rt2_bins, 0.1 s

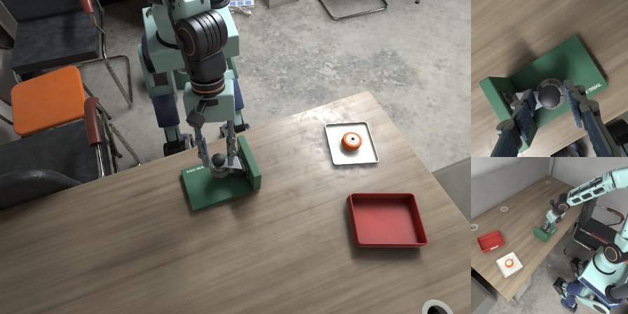R 475 14 104, 30 -7 -95, -21 -98 0, 44. Base. Camera 798 1 693, -47 8 -88, 25 97 -5

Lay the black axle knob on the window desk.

0 128 128 128 125 118 116 173 128 128 128
